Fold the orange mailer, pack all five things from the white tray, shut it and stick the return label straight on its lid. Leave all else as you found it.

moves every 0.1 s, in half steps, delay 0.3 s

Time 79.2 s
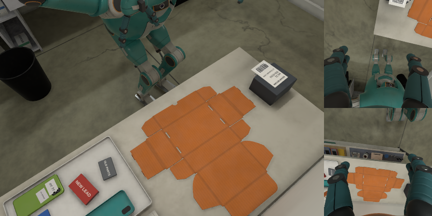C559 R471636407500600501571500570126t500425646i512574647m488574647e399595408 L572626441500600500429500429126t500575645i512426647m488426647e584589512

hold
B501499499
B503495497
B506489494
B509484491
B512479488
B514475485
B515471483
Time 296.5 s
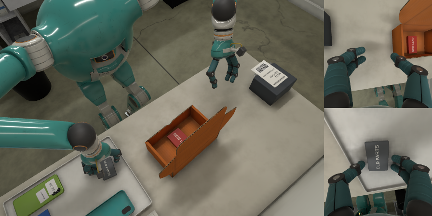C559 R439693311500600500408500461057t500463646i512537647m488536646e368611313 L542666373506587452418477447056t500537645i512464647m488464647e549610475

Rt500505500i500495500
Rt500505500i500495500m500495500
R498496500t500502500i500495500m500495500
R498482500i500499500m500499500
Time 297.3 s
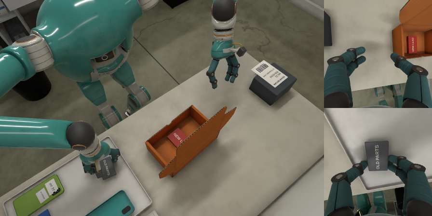C559 R439691311500600500408500461046t500468646i512531647m488531647e368611313 L542666373506587452418477447056t500537645i512464647m488464647e549610475

R572452480500490500500i500491498m500491498
R584458482500490500500
R590468498498490500500
R594478516498488498500
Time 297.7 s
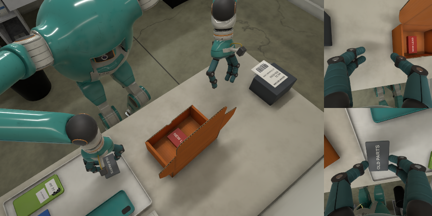C559 R447678308500600500410500457043t500470645i512531647m488531646e372606314 L542666373506587452418477447056t500537645i512464647m488464647e548610475

R591488536498488498500
R587496548498488498500e582492516
R585502556498488498500e583492522
R584502558500490498500e581498524
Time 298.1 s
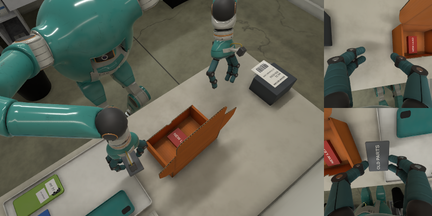C559 R467671309501600499414500450043t500470645i512531646m488531646e390603314 L542666373506587452418477447056t500537645i512464647m488464647e549610475

R582504558500490498500e579502528
R582504558500488498500
R584502558498488498500
R575502554498490498500
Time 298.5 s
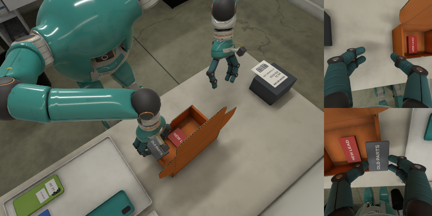C559 R487672322501600498419500442043t500470645i512531646m488531646e413603320 L542666373506587452418477447056t500537645i512464647m488464647e549610475

R547502535
hold
hold
hold
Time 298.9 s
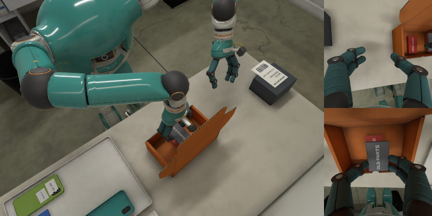C559 R502672333502600497423500436043t500470645i512531646m488531646e426605326 L543666373506587452418477447056t500537645i512464647m488464647e549610475

R500530500
R500560500
R498570498
R500560500
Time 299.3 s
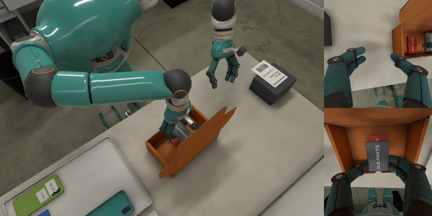C559 R502674333502600497423500436043t500470645i512531646m488531646e428606327 L542665373506587452418477447056t500537645i512464647m488464647e549610475

R500550502
R498538502
R500520500e504502502
hold
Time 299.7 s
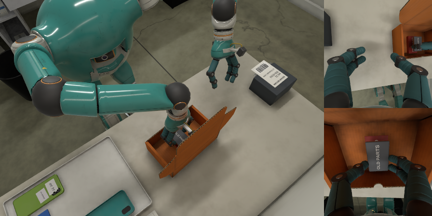C559 R502687333502600497423500436043t500470645i512531646m488531646e429611325 L542666373506587452418477447056t500537645i512464647m488464647e549610475

hold
hold
Rt500508499i500493499m500494499
Rt500503500i500498500m500498500
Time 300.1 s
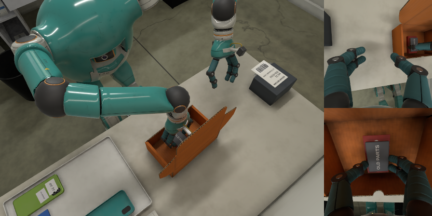C559 R502690333502600497423500436043t500470645i512530646m488530646e430612325 L542666373506587452418477447056t500537645i512464647m488464647e548610475

Rt500499500i500501500m500501500
Rt500498500i500502500m500502500
Rt500497500i500503500m500503500
Rt500496500i500504500m500504500
Rt500493500i500505500m500506500
Rm500504500
Ri500503500
hold
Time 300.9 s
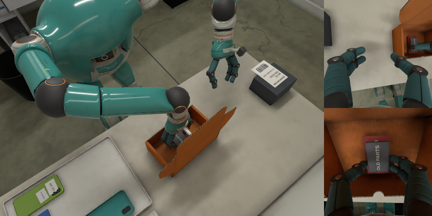C559 R502690333502600497423500436050t500467645i512534646m488533646e430613325 L542666373506587452418477447056t500537645i512464647m488464647e549610475

hold
hold
R500494500
R500464500
R500430498
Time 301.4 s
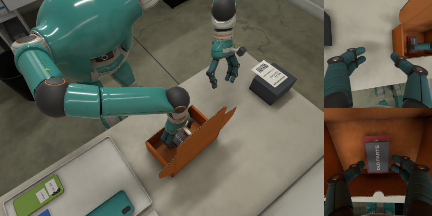C559 R502690333502600497423500436060t500461645i512538646m488537646e430613325 L542666373506587452418477447056t500537645i512464647m488464647e549610475

R498414496
R490420494500504502500
R463444475500516502500
R437472456502528500500
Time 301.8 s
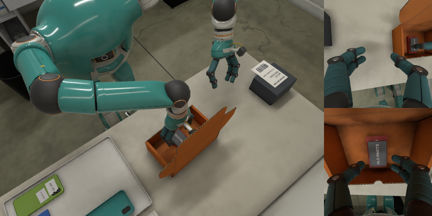C559 R502680333503600497423500436060t500461645i512538646m488537646e428609326 L542666373506587452418477447056t500537645i512464647m488464647e549610475

R423492444502534500500e425480470
R421498444500536500500
R421500444500536500500
R421502444500536502500
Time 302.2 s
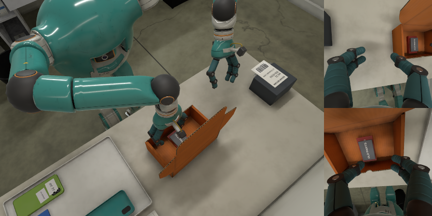C559 R492670326502600497414500448060t500461645i512538646m488537646e420603323 L542666373506587452418477447056t500537645i512464647m488464647e549610475

R419504444502536502500
R419504446502536500500e426498486
R417502450500536500500e424496492
R415502456500536502500e424502494
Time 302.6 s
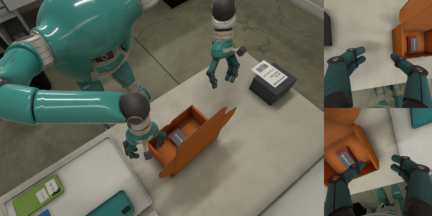C559 R475670314501600497404501473060t500461645i512538646m488537646e403601318 L542666373506587452418477447056t500537645i512464647m488464647e549610475

R413506462500534502500e420516492
R411508466500534500500e414526492
R407508470500536500500e412526498
R405508474502536500500e414522506
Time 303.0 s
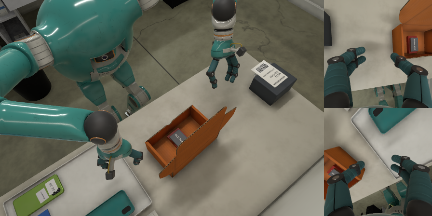C559 R457671304501600498400501501060t500461645i512538646m488537646e385601315 L542666373506587452418477447056t500537645i512464647m488464647e549610475

R405510476502536500500e414528510
R405510476500536502500e416532514
R405510476500536502500
R405510478500536502500
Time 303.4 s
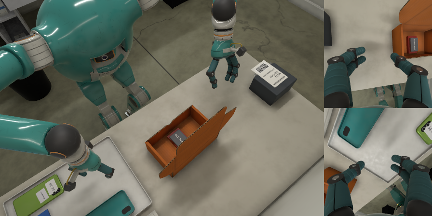C559 R437673298501600498404502527060t500461645i512538646m488537646e366606315 L542666373506587452418477447056t500537645i512464647m488464647e548610475

R405510478500536500500
R403508477502536500500
R403508477502536502500
R405510478500536502500
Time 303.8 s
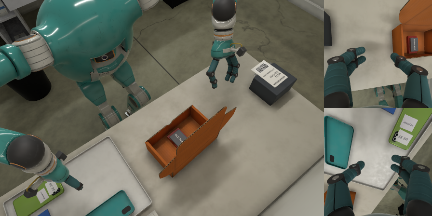C559 R416675293500600498415501552060t500461645i512538646m488537646e348613319 L542666373506587452418477447056t500537645i512464647m488464647e549610475

R405510478500536500500
R411508480500534500500
R444504487500520502500
R482502494
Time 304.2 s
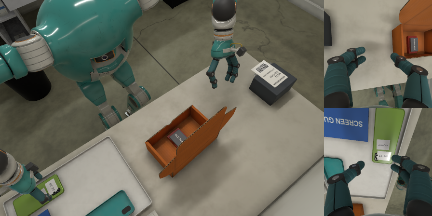C559 R393678287501600499435501576060t500461645i512538646m488537646e330622329 L542666373506587452418477447056t500537645i512464647m488464647e549610475

hold
R502500500500500500500
R500506502
R502534502
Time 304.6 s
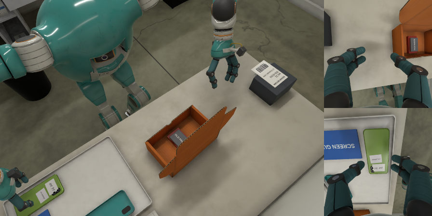C559 R386679286500600500442501581060t500461645i512538646m488537646e327623332 L542666373506587452418477447056t500537645i512464647m488464647e549610475

R504562502
R504564502e502506496
R502550502e502508496
R500526500
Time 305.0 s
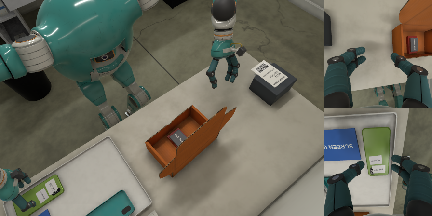C559 R386684286500600500442500581060t500461645i512538646m488537646e327623332 L542666373506587452418477447056t500537645i512464647m488464647e549610475

hold
hold
Rt500504500i500496500m500496501
Rt500505500i500495500
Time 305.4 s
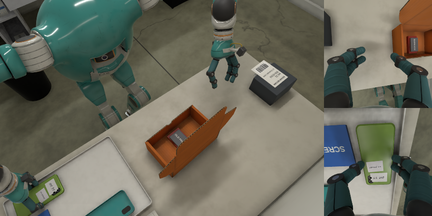C559 R386692286500600500442500581060t500461645i512538646m488537646e327624331 L542666373506587452418477447056t500537645i512464647m488464647e548610475

Rm500495500
Rt500505500i500495500m500495500
Rt500501500i500500501m500495500
Ri500499500m500499500
Rt500506499i500496499m500496499
Rt500511498i500492499m500492499
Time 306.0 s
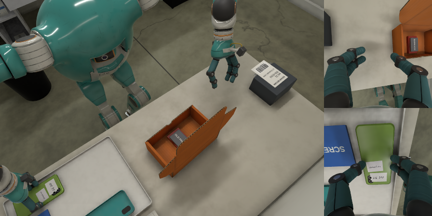C559 R386692286500600500442500581054t500464646i512535647m488535647e327624332 L542666373506587452418477447056t500537645i512464647m488464647e549610475

Rt500515497i500489498m500489498
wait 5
R500504500t500521495i500484497m500484497
Rt500523494i500482496m500482496
R500500500
R500494500
R500486500
R502476500
R504458500
R510442502
R540448509
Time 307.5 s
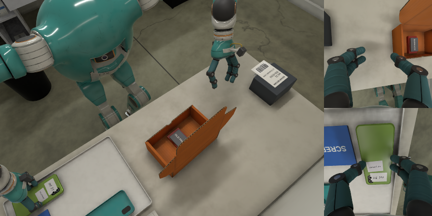C559 R386690286500600500442500581054t500464646i512535647m488535647e327624332 L542666373506587452418477447056t500537645i512464647m488464647e549610475

R574462518500498500500
R597474521
R603484523498498498500
R605488525
